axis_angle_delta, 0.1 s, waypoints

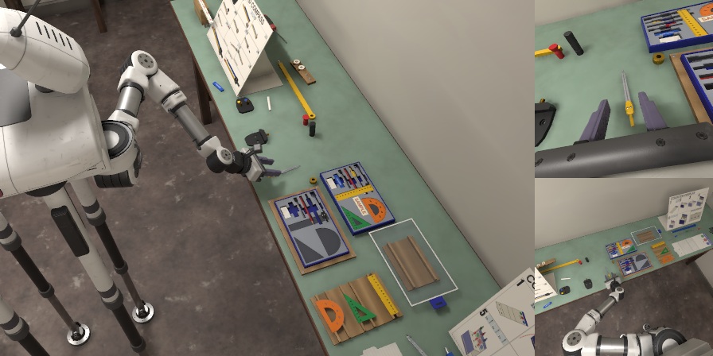R 713 98 821, 81 7 -58, 9 -100 0, 44. Base. Camera 322 -977 2186, 20 59 -78, 94 -34 -1

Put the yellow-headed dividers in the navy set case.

position: 2.0 0.3 -0.9; rotation: -0.05 0.22 -0.98 0.6; gripper: 3.1
base: 0.0 0.0 0.0
